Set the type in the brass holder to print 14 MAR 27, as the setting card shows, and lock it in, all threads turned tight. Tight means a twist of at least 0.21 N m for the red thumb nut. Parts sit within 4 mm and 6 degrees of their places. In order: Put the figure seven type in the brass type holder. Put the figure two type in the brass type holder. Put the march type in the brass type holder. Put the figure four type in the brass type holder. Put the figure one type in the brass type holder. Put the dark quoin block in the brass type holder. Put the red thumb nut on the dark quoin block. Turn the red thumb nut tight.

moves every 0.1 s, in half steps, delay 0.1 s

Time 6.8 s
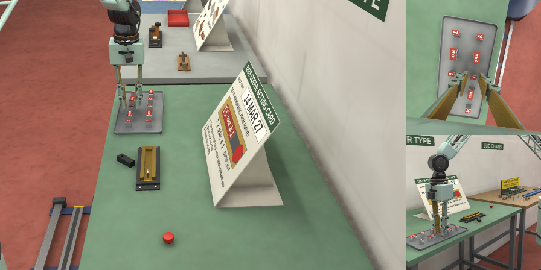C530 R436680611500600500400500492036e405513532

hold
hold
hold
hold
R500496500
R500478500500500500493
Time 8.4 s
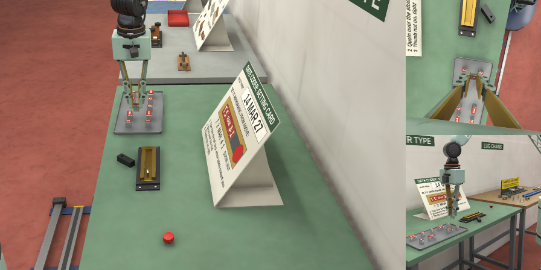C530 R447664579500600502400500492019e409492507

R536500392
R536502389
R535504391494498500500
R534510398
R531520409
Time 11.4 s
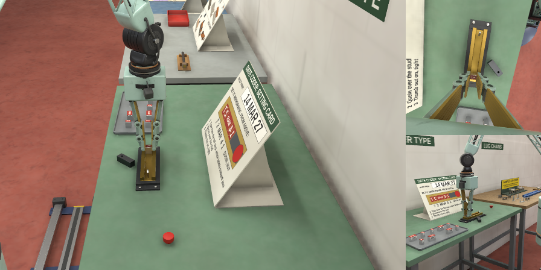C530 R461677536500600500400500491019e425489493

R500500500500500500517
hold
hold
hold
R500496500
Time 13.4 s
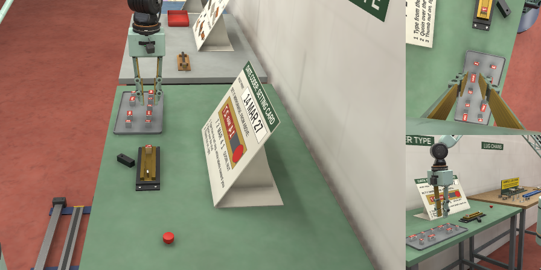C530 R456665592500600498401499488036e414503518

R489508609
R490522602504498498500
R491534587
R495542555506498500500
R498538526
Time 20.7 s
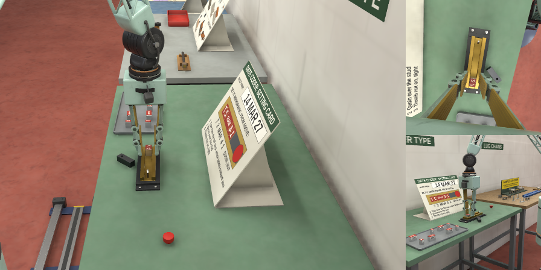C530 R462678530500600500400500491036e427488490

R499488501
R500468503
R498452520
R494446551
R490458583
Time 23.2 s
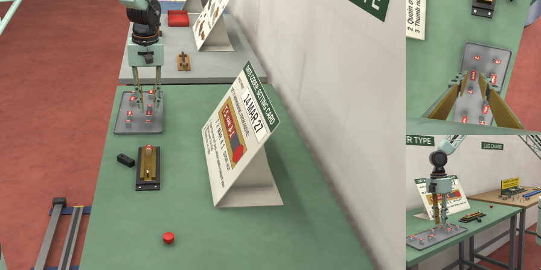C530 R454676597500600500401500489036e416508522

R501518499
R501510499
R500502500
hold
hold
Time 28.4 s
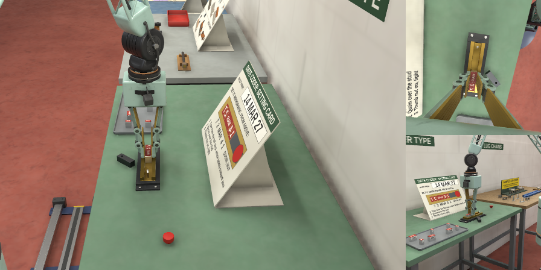C530 R462677526500600500400500491019e427487488

R500500500500500500517
hold
hold
hold
hold
hold
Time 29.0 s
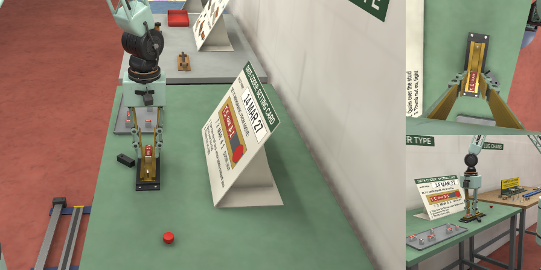C530 R462677526500600500400500491036e427487488

R500496500
R499480501
R498460509
R492448536
R485450567
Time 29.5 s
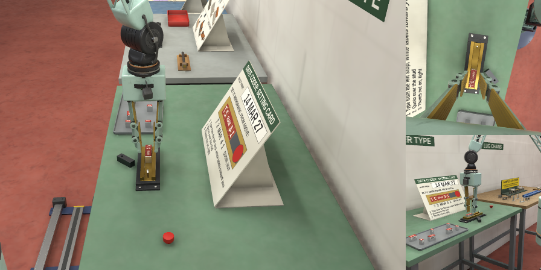C530 R461671528500600500400500491036e424484485

R477468593
R475486604
R475500610
R472500610501498501500
R472502610
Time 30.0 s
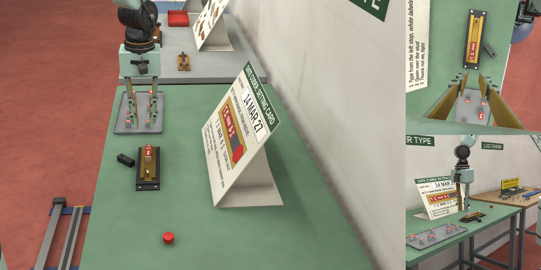C530 R455665553500600499400500491036e416485494

R474502612
R472502610
R472502610
R472502610
R474504612506498500500
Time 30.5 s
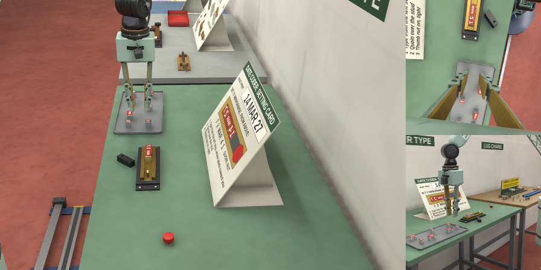C530 R448665582500600498400500491036e411494510

R474502612
R472502610
R474502609
R474504609
R474506612504498501500
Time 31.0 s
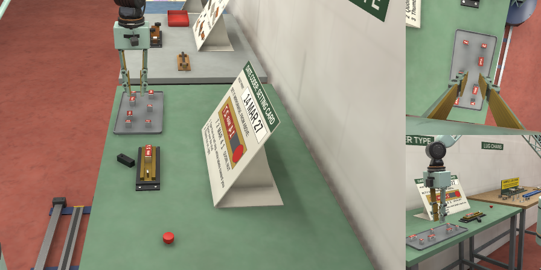C530 R441665612500600498401500490036e406507525

R472508610
R476520600
R480534587
R488544557
R494540527
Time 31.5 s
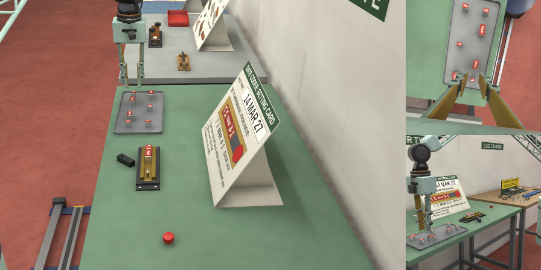C530 R435670637500600498401499489036e403524541

R498524509
R500508503
hold
hold
R501512499
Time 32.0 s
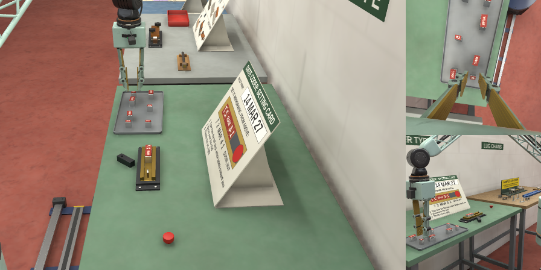C530 R434674639500600500401500489036e403528544

R501524499
R501530499
R500524500
R500514500
hold
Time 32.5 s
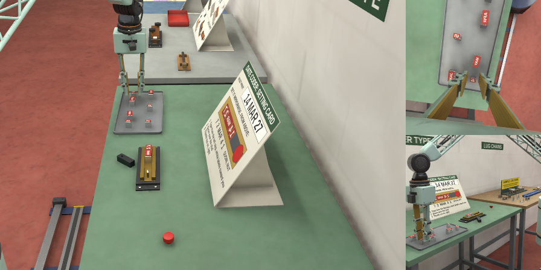C530 R434680639500600500401500489036e403531545

hold
hold
R500500500500498500477
hold
hold
hold
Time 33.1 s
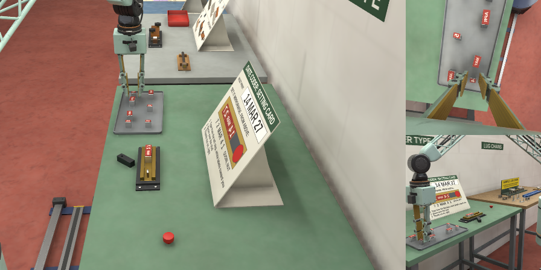C530 R434680639500600500401500488036e403531545

hold
hold
R500496500
R500480500500500500493
R501458496500500500504
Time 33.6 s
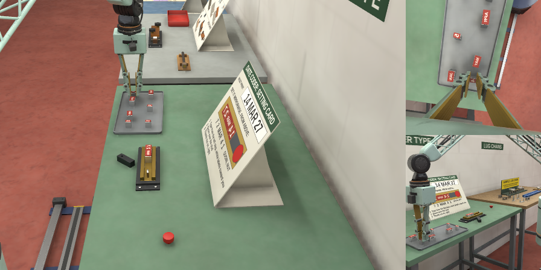C530 R434679639500600500401500488019e403531545

R505436477
R511428453
R516442423
R523468404497502500500
R526490394
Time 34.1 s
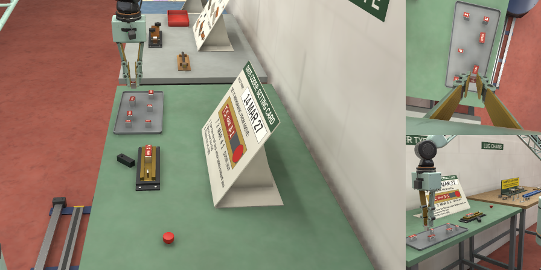C530 R437665627500600502401501488019e403516535

R526496391
R525500390
R525500390
R526500391
R525500393
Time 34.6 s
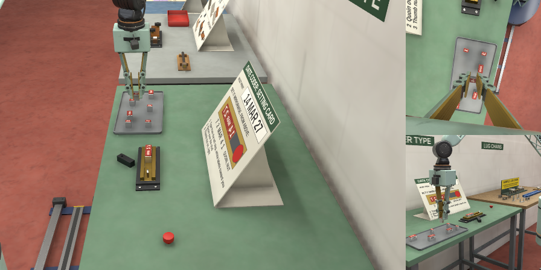C530 R444664598500600502401501489019e407500519

R526500391494502500500
R526500391
R526500391
R525500393
R525500393
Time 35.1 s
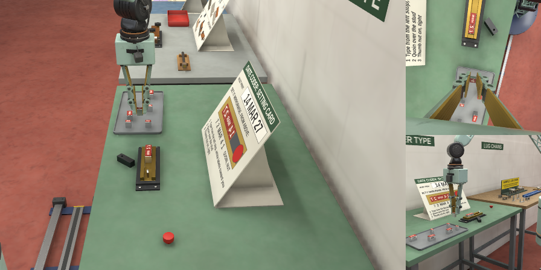C530 R451664569500600502401500490019e411490503

R526500391
R526500391496502502500
R526500391
R526500391
R525502393
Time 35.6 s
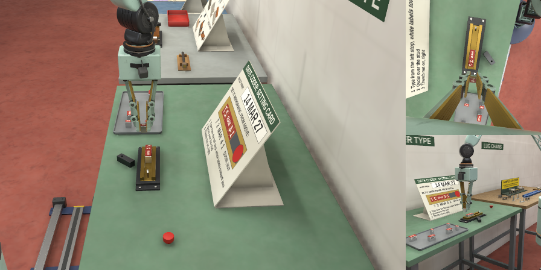C530 R457664540499600502400499490019e417482488

R525512398
R521520408
R514528437
R507530469
R504522490
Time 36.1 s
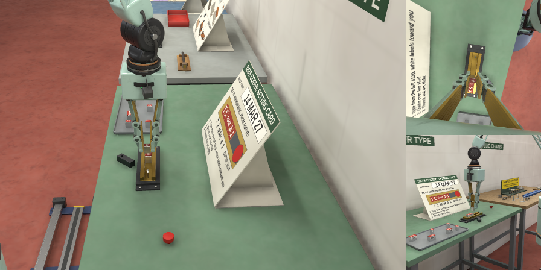C530 R462668517499600502400499491019e423479477

hold
R501498501499500499500
hold
hold
R500502500
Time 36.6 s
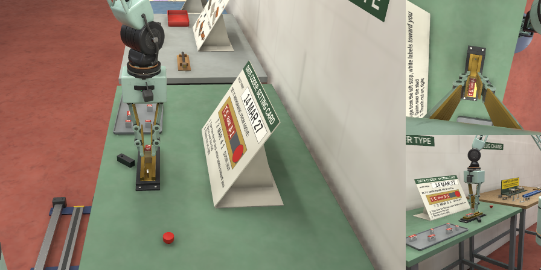C530 R463670517500600500400500491019e425481478

R500506500
R500508500
R499510501
R499510501
R500510500
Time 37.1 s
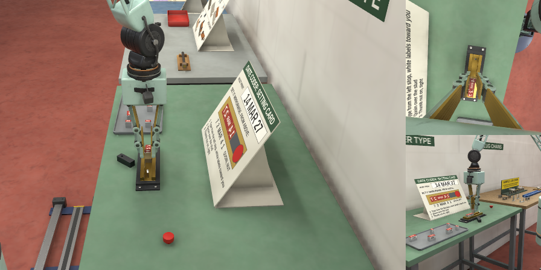C530 R463672517500600500400500491019e426481479

R500510497
R499510499
R500510500
R500510500
R500510500
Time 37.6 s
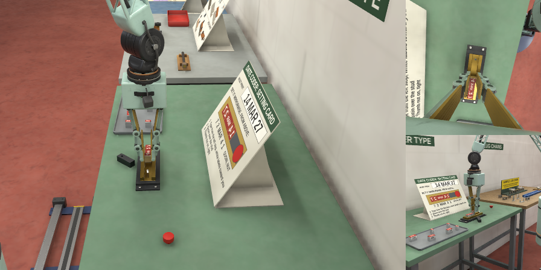C530 R463675517500600500400500491019e427483481

R500508500
R500510500
R500510503
R499508504
R500504503
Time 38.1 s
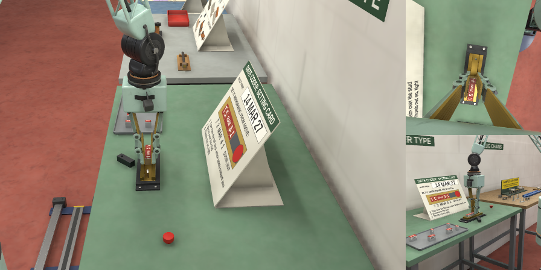C530 R463677517500600500400500491019e429485483

hold
R500500500
hold
R500500500500500500517
hold
hold
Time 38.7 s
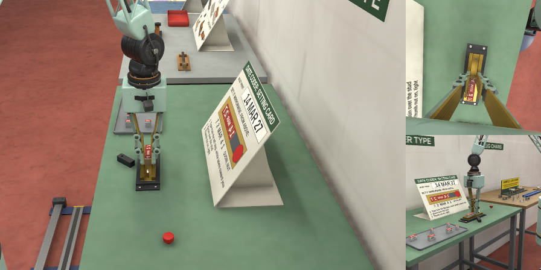C530 R463677517500600500400500491019e429485483

hold
R500498500
R499482501
R499462507
R496450529500502500500
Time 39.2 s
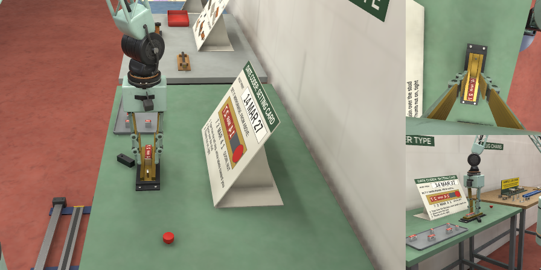C530 R463676518500600500400500491036e428484482

R494450560
R490466585500504500500
R489482598500504500500
R488496605500504500500
R486500607501504501500
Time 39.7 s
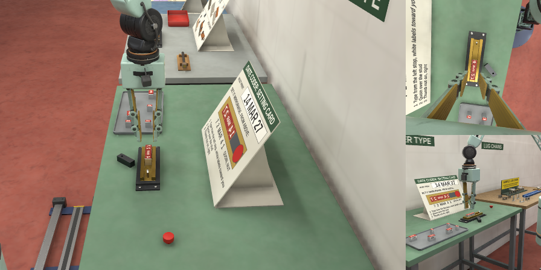C530 R461665534500600500400500493036e420482485

R486502607501504501500
R488502605503504500500
R488504605504506501500
R488508602
R490522594506504500500
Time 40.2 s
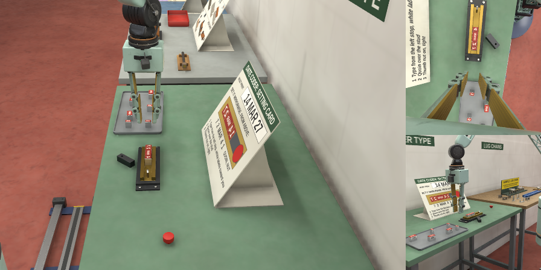C530 R457666562500600498400500498036e416490501

R489534580504504498500
R494538551
R498534523
R499522504
hold
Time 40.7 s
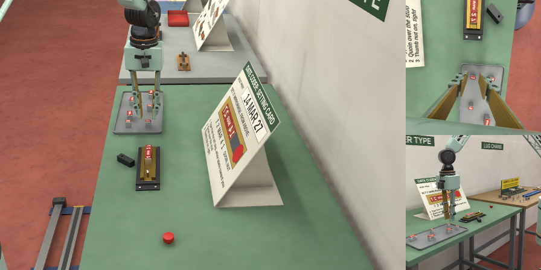C530 R455673579500600498400500500036e417500513

hold
hold
R501512499
R501524499
R500528500
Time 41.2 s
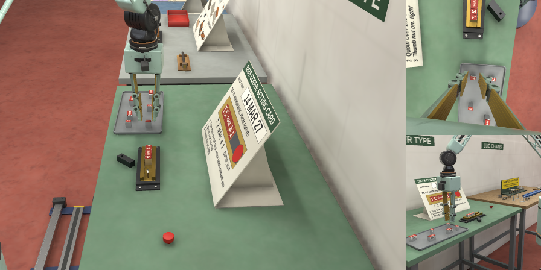C530 R455675579500600500400500500036e417500513

R499524499
R499514499
hold
hold
hold
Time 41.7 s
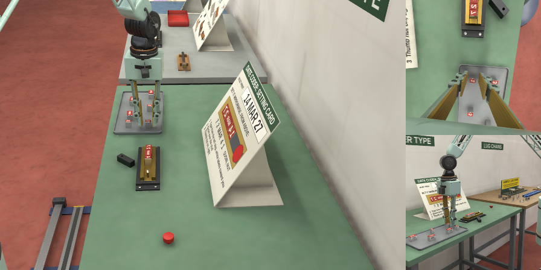C530 R455680579500600500400500500036e418503516

hold
R500500500500502500477
hold
hold
hold
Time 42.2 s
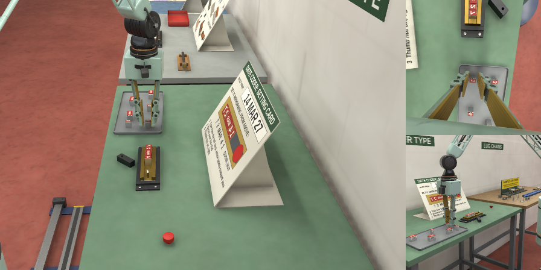C530 R455680579500600500400500501022e418503515

hold
hold
R500488500500500500493
R500468500500500500504
R501446487500498500500
R504430466
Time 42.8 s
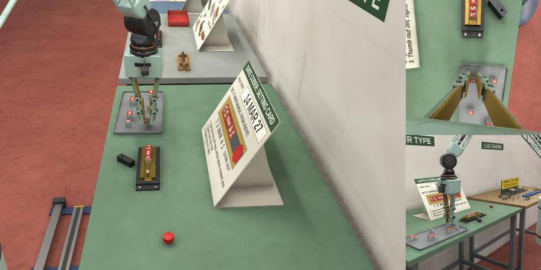C530 R455677579500600500400500501019e417501514

R509434437499496501500
R512456410499496501500
R514482393497496503500
R513494388496496502500
R513500388496494502500
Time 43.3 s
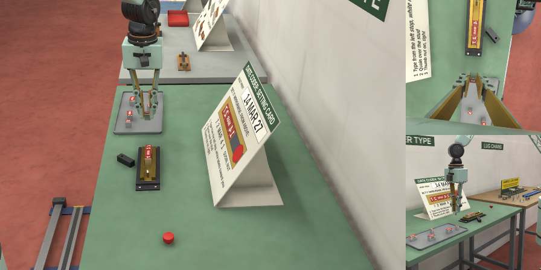C530 R457664561500600502400500498019e416488497

R513502388
R512500386494496500500
R512500389496494499500
R512506392
R512516398494496500500
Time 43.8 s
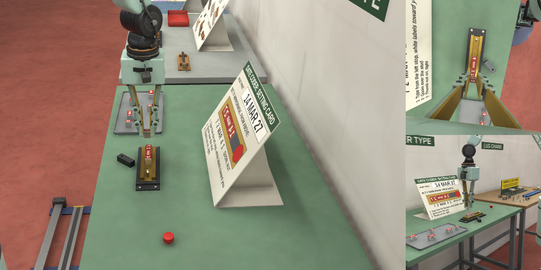C530 R461664531500600502400500493019e419479481

R509526419
R505532453
R502526480
hold
hold
